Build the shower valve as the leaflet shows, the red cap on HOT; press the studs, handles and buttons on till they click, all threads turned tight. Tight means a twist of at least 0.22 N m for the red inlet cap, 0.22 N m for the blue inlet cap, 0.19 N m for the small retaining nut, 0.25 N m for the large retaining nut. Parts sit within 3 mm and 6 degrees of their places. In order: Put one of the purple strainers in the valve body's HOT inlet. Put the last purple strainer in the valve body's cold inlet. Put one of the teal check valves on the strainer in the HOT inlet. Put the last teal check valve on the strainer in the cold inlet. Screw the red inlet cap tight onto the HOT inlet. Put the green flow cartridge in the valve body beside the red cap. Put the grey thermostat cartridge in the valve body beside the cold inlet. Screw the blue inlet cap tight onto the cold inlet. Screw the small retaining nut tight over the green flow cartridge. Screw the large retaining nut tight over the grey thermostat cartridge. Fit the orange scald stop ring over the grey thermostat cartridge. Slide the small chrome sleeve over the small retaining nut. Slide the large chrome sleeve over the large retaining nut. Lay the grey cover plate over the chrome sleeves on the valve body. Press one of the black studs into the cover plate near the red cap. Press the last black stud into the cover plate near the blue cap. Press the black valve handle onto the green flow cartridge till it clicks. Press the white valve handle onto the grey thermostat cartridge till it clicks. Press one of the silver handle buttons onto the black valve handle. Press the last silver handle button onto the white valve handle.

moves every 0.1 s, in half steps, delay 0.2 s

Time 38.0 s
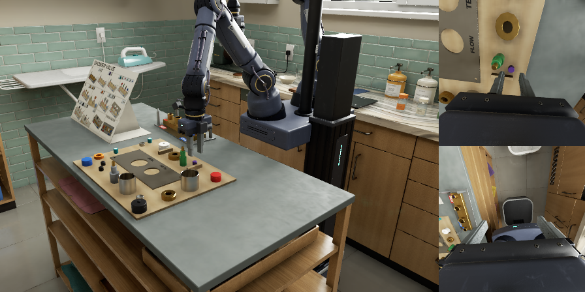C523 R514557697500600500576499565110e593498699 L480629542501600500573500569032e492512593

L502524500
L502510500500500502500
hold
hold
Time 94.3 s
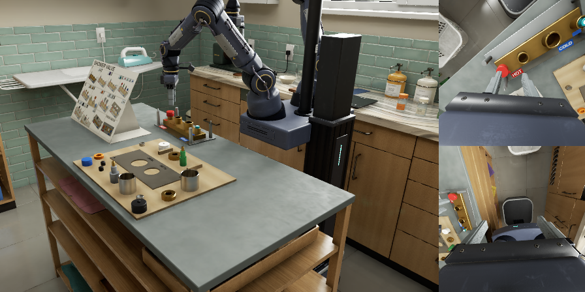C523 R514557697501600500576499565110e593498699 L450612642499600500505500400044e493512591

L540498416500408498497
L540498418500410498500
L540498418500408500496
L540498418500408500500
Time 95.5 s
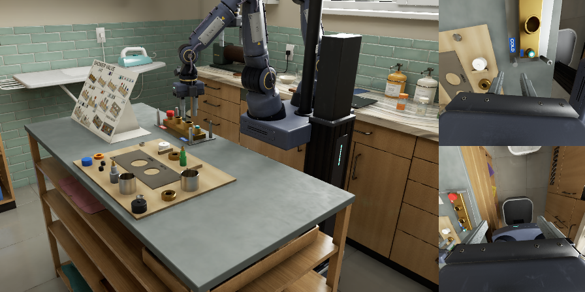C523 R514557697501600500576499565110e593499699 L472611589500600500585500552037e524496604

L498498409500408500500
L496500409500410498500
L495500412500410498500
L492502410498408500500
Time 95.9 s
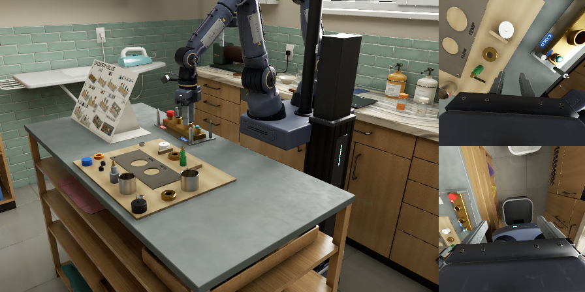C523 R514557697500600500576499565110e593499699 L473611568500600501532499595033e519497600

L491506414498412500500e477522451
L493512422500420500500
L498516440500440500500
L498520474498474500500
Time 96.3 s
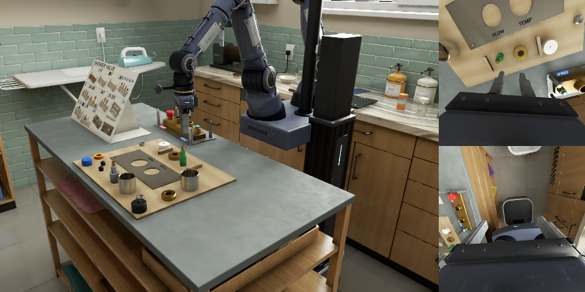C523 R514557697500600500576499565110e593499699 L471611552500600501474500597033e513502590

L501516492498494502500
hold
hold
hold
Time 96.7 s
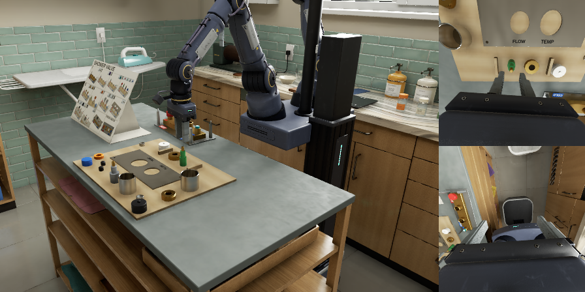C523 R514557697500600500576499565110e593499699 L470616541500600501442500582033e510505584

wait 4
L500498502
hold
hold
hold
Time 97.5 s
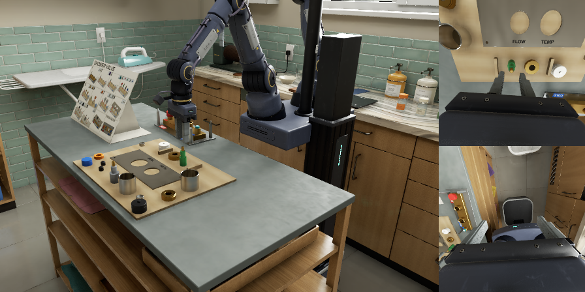C523 R514557697500600500576499565110e593499699 L470616541500600501442499582033e510505584

L502506500
L502516500
L502530500
L502540500
L504544499
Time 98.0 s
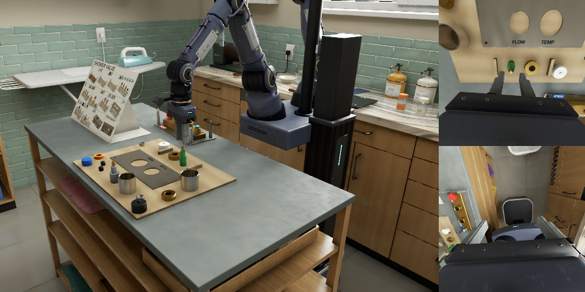C523 R514557697500600500576499565110e593499699 L469618542500600501442499582033e510506583

L504542499
L502532502
L502520502
hold
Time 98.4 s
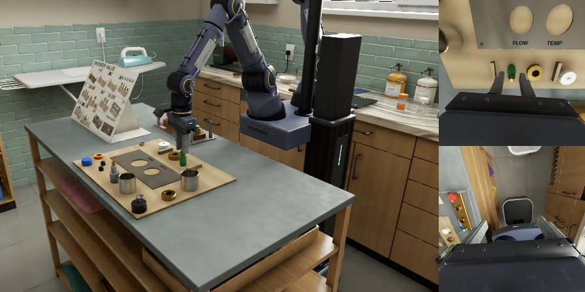C523 R514557697500600500576499565110e593499699 L469626541500600501443499582033e506510578

L502500500
L502498500500500500500
L502498500500500500475
hold
hold
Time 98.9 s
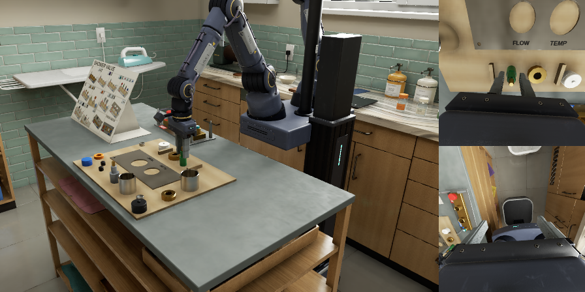C523 R515557697500600500576499565110e593498699 L470630541500600501442499582033e505511577

hold
hold
hold
hold
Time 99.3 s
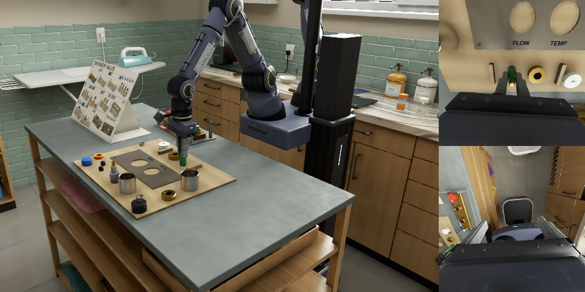C523 R514557697500600500576499565110e593499699 L469630541500600501442499582017e505511577

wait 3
L500484502
L500468510
L496458545
L492458583
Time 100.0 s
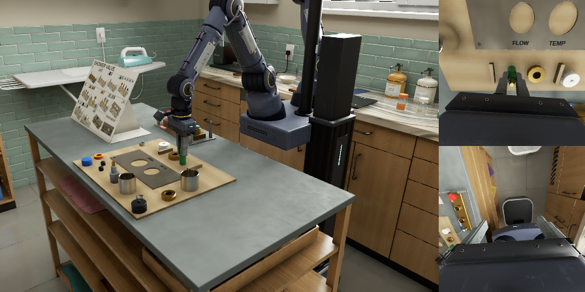C523 R514557696501600500576499565110e593499699 L469628542500600501442499582017e506511578

L487464612
L485474624500498500500
L484482627
L484482631
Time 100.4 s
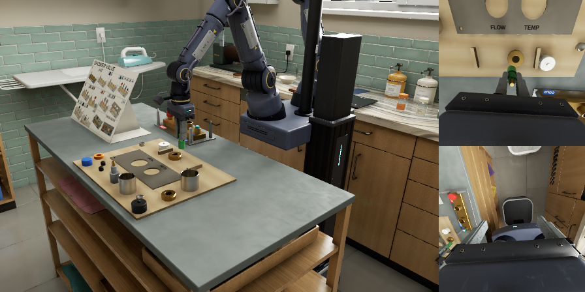C523 R515557697501600500576499565110e593498699 L467620561500600500442500582017e510504588

L484482631
L484482631
L486484628
L484482627502498500500
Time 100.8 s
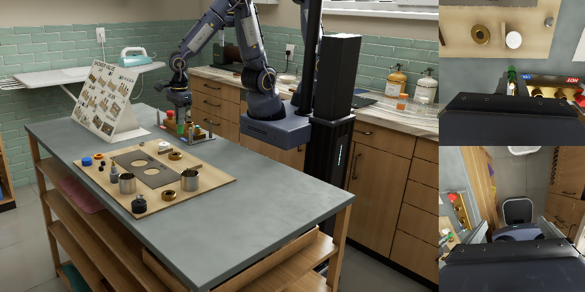C523 R514557697501600500576499565110e593499699 L463616589500600500442500581017e515500595

L484482629
L484484627
L486492620e447524489
L488500606500498500500
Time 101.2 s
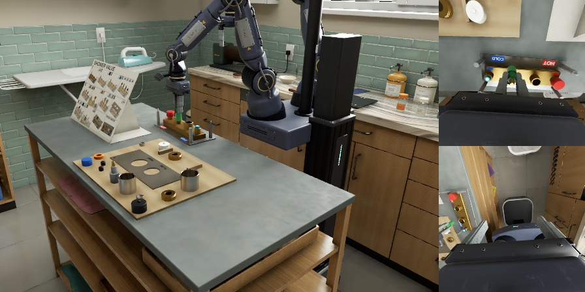C523 R514557697501600500576499565110e593499699 L459613617500600500442500581017e513500596

L492510568
L498518535
L502514510
hold
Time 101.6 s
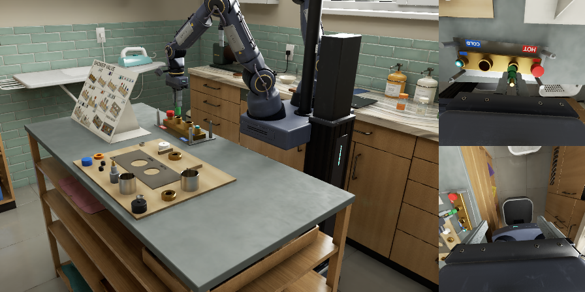C523 R514557697500600500576499565110e593498699 L456614636501600500441501581017e501506595

hold
L504498499
hold
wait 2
L502500500
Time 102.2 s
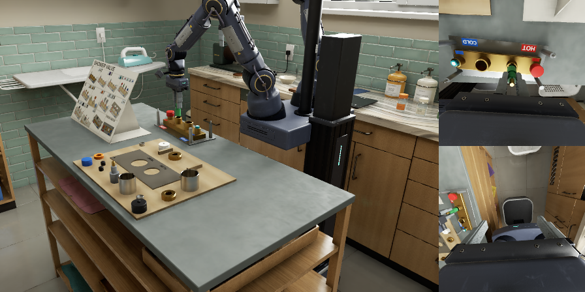C523 R514557697501600500576499565110e593498699 L456616637500600500441500581017e499507595

L502504500
L502508500
L504508499
L504508499
L502508500
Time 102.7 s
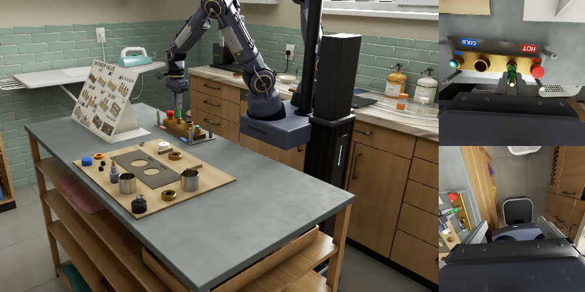C523 R514557697501600500576499565110e593498699 L456617637500600500441500581017e498507595

L502508500
L502508500
L504508499
L504508499
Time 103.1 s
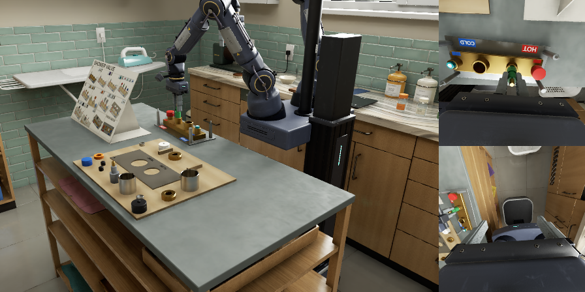C523 R514557697501600500576499565110e593498699 L456619637500600500441500581017e497508595

L502508500
L502508500
L502508500
L504508499
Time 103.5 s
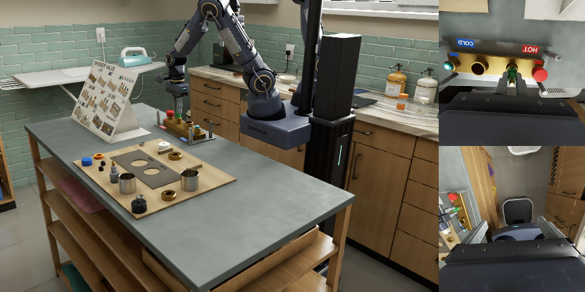C523 R514557697500600500576499565110e593498699 L456622637500600500441500581017e495509595

L504508499
L502508500
L502506500
hold
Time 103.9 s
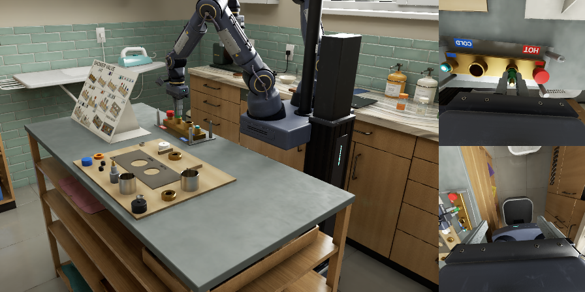C523 R514557697500600500576499565110e593498699 L456624637500600500441500581017e494510595

hold
L502498500
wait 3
L502498500500500500510
L502498500500500500509
hold
hold
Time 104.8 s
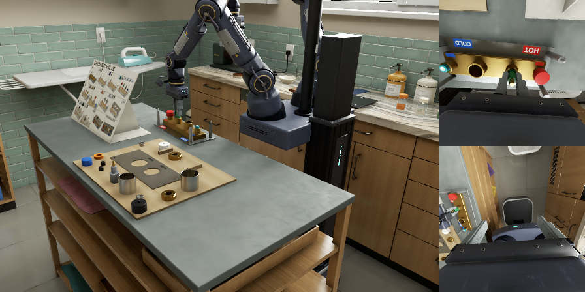C523 R514557697501600500576499565110e593498699 L456624637501600500441500581017e493511595

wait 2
L504494499
L504480499
L504458499
L501428494500500502500
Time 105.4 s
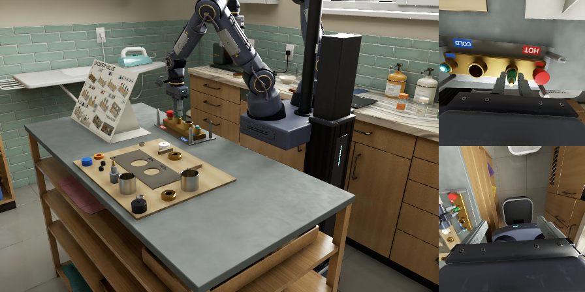C523 R514557697501600500576499565110e593498699 L456624637501600500441500581026e493510595

L496416476
L485434438498500502500
L475460405
L468482386498500502500
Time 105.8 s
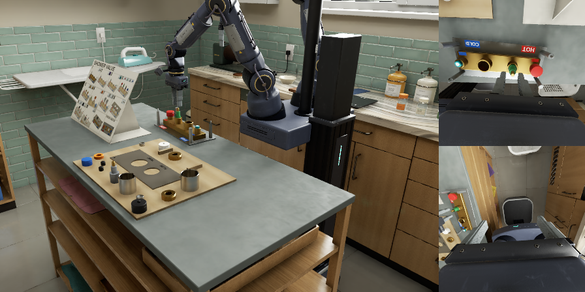C523 R514557697501600500576499565110e593498699 L455611634500600500441500581026e504504595

L467496382
L466500376496500503500
L467500382496500503503
L469500382
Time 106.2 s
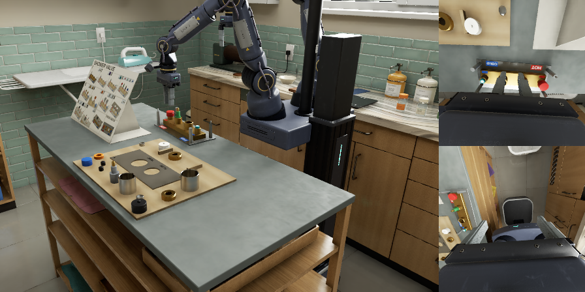C523 R514557697501600500576499565110e593498699 L448606611498600499441500581026e511501595

L469500380498500502500
L469498380497500505500e478520467
L467498378
L467500380
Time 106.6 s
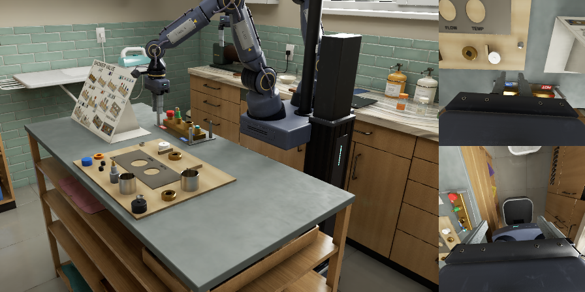C523 R514557697501600500576499565110e593498699 L441606586497600498441500581029e508504591

L467500378498500502500
L467498382497500505500
L467498380497500505503
L467500382
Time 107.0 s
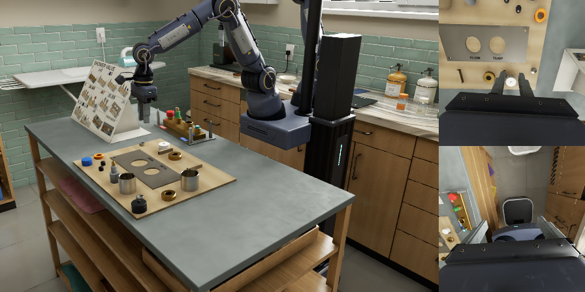C523 R514557697500600500576499565110e593498699 L433607559495600497441500581029e501510583

L467500380496500503500
L469502380
L468508388496500503503e465590441
L472524397499500504503e464602445
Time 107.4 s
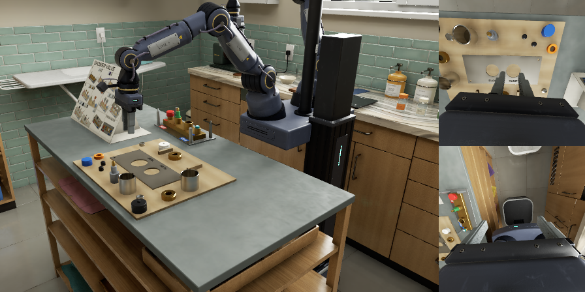C523 R514557697500600500576499565110e593498699 L425607533494600495441500581029e494522572

L478534423499500504503e469594461
L489536461
L498528488
hold
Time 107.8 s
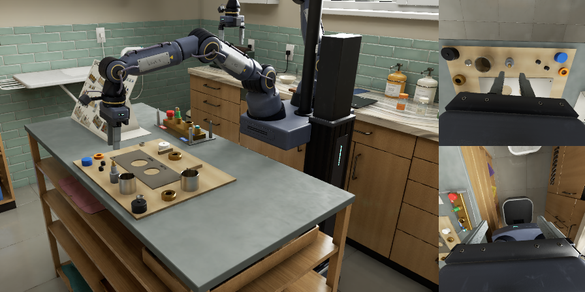C523 R514557696500600500576499565110e593498699 L419612512492600495441499581032e487542561

L500500502
hold
hold
hold
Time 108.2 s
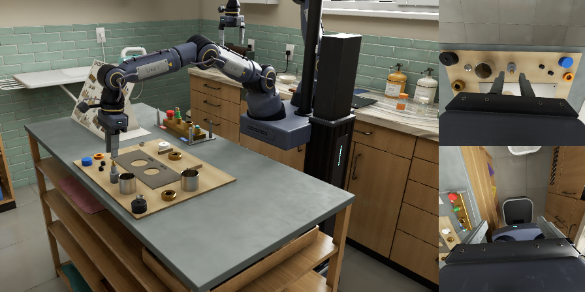C523 R515557697500600500576499565110e593498699 L419616510492599494441500581032e486545560

L504506501
L505514503
L505528503
L502540502
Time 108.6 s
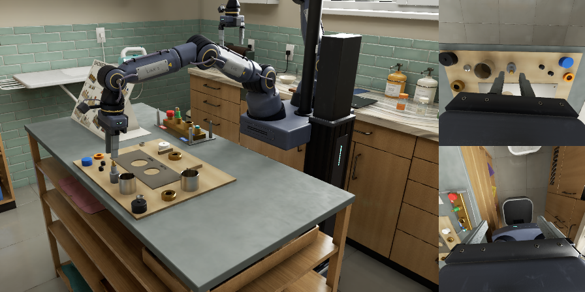C523 R514557697500600500576499565110e593498699 L419617510492599494441500581032e486545560

L502548500
L502544500
L502532502
L502518502
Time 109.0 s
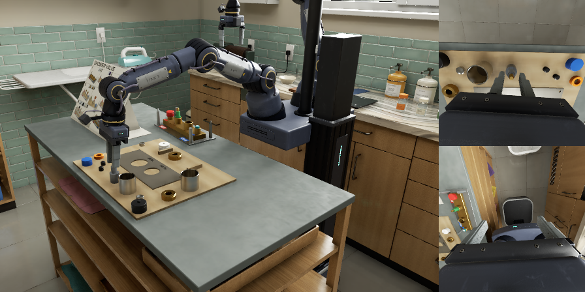C523 R514557697500600500576499565110e593498699 L419626510492599494441500581032e485547559

L502508502
hold
hold
L504496499500500500476
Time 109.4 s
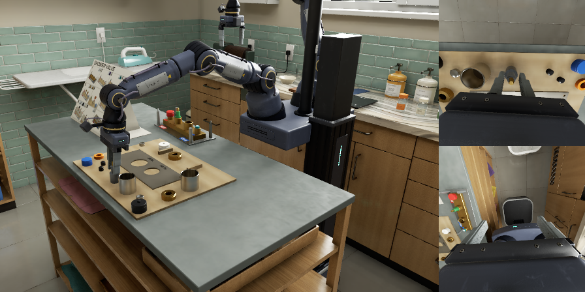C523 R514557697500600500576499565110e593498699 L419630510492599494441500581032e485550559

hold
L502498500
hold
hold
hold
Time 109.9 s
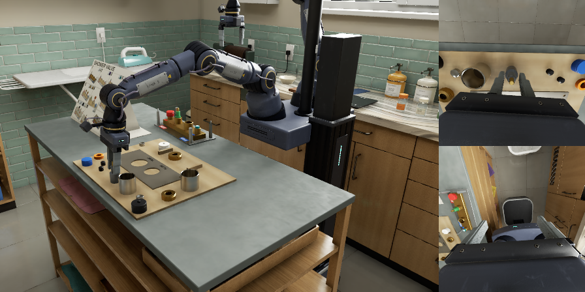C523 R514557697500600500576499565110e593498699 L419630510492599494441500581028e485550559

hold
hold
L505484503
L508468511
L521458539
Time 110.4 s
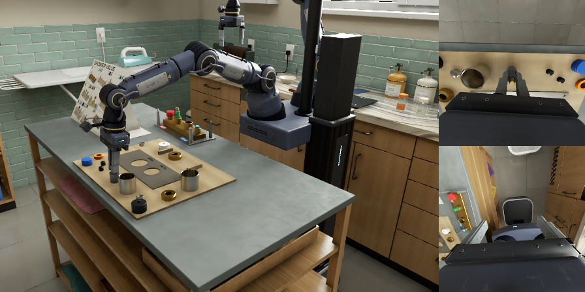C523 R514557697500600500576499565110e593498699 L419630510492599494441500581017e485550559

L535458571
L545464598
L554476610
L557484616
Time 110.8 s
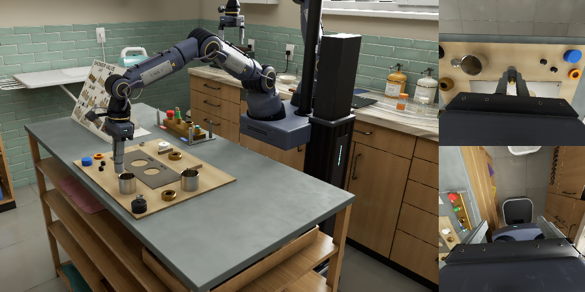C523 R514557696501600500576499565110e593498699 L422623518491599494441500581017e489536563

L555486616
L555486618e540438552
L555486618
L554486614
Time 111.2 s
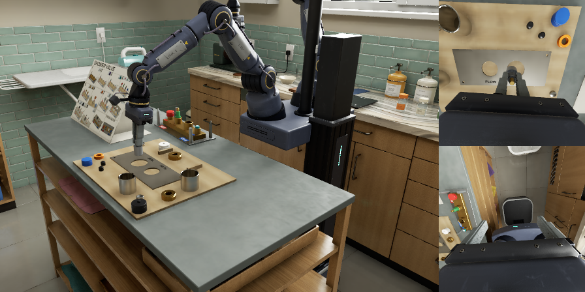C523 R514557697501600500576499565110e593498699 L433619543491599494441500581017e498517575

L554486614
L554486612
L555486616
L555486618
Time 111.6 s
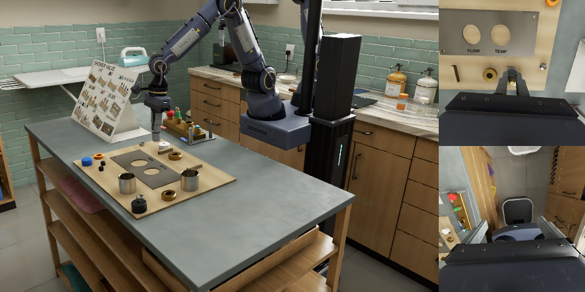C523 R514557697501600500576499565110e593498699 L445616568491599494441500581017e507505588

L555486616
L554486612
L554488612
L549494605
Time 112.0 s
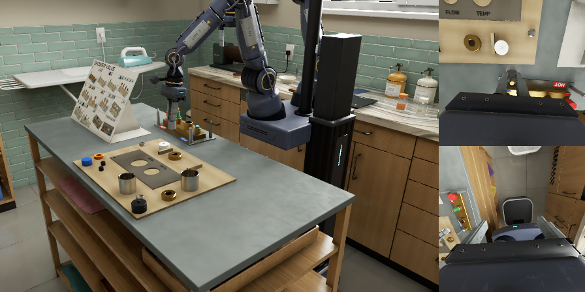C523 R514557697501600500576499565110e593499699 L456613593491599494441500581017e517499597

L545502594
L529512562
L513520528
L506516509
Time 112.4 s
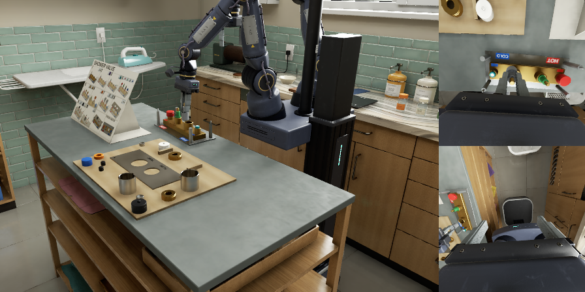C523 R514557697501600500576499565110e593499699 L467612616491599494441500581017e522497599

hold
L502498502500500500500
L502496500
hold
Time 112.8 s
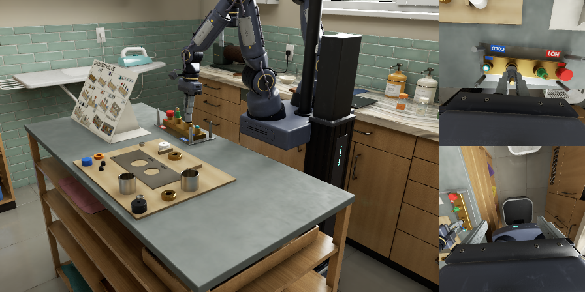C523 R514557697501600500576499565110e593499699 L468616620492599494441500581017e518498598

hold
hold
L504500499
L502506498
L502508498
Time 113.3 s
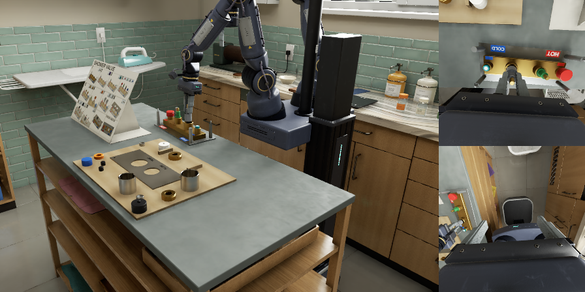C523 R514557697501600500576499565110e593499699 L468615620492599494441500581017e518498598

L502508500
L504508499
L504508499
L504508499
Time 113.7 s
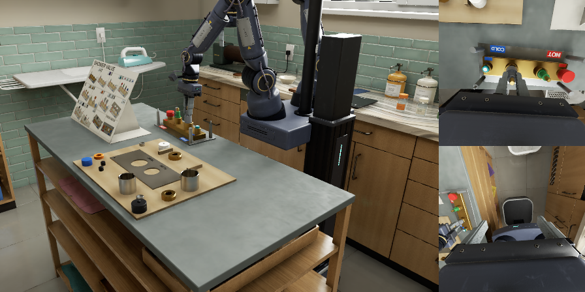C523 R514557697501600500576499565110e593499699 L468618620492599494441500581017e516499597

L504508499
L502508500
L502510500
L502510500
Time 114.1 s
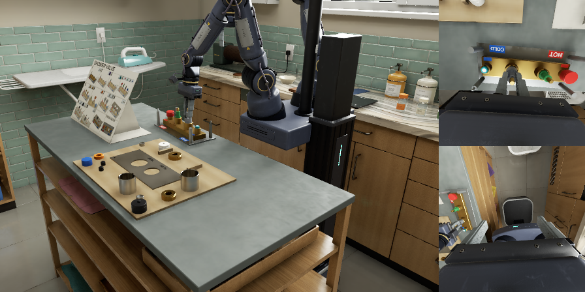C523 R514557697501600500576499565110e593499699 L468620620492599494441500581017e514500596

L504508499
L504508499
L502508500
L502508500
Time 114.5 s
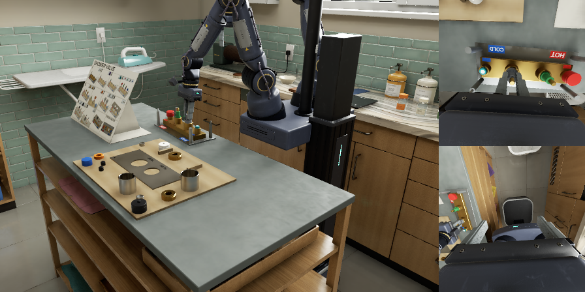C523 R514557697501600500576499565110e593499699 L468622620492599494441500581017e511501595

L502508500e488508490
L504506499
hold
hold
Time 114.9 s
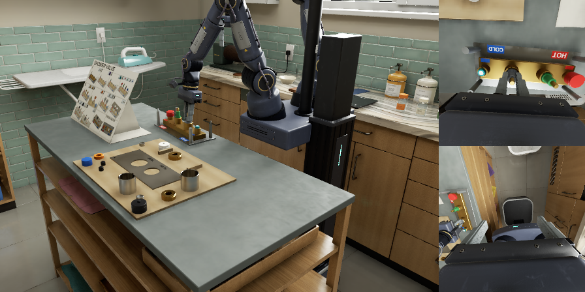C523 R514557697501600500576499565110e593499699 L468624620492599494441500581017e509502594

L502498500500500500500
hold
hold
hold
L502498500500500500510
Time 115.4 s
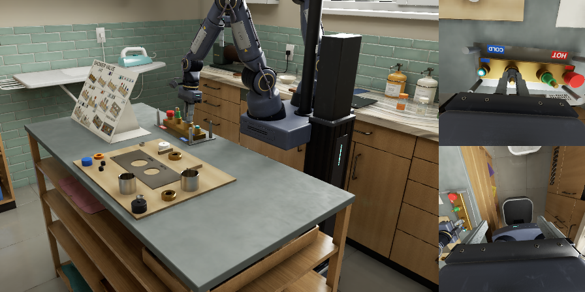C523 R514557697501600500576499565110e593499699 L468624620492599494441500581017e509502594

L502498500500500500509
hold
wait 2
L499492494
L489486484
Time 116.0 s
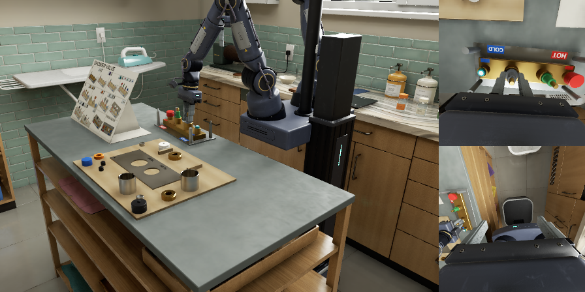C523 R514557697501600500576499565110e593499699 L468624620492599494441500581027e509502594

L465486461498500500500
L441488439496500503500
L423490420497500505500
L414494414497500505505
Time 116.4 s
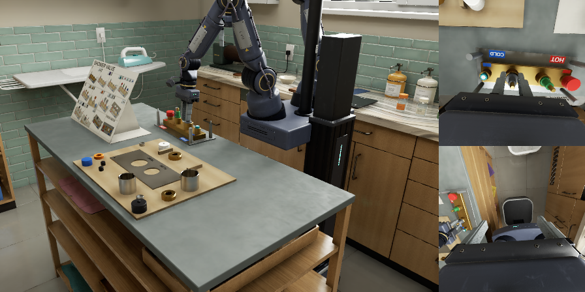C523 R515557697500600500576499565110e593499699 L464622616491599494441500581026e510502594

L409494408495500507500
L411496408495500507509e465530463
L409494408495500507500e464536458
L409494406495500507505
